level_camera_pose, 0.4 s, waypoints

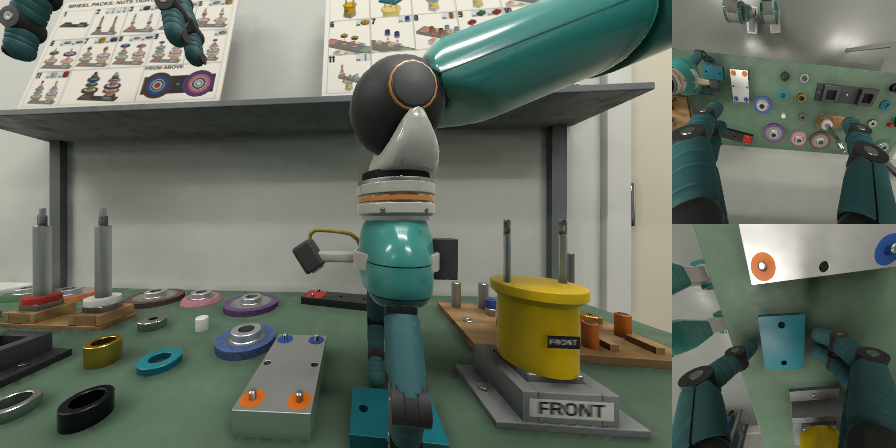R 47 144 180, 0 100 0, 12 0 99, 59, tips 0 -39 145, 12 38 146, -12 38 146. L -203 -160 195, 0 100 1, -100 0 3, 126, tips 0 75 145, 12 -74 147, -12 -74 147. Base. Head 2 0. Camera 160, 0 0 100, 100 0 0
R512536295500600500512500599059t500500500i500500500m500500500 L449460299500600501400500503126t500500500i500500500m500500500 B500500500 E500500

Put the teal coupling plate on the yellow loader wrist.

R512536295500600500512500599046t500507500i500493500m500493500
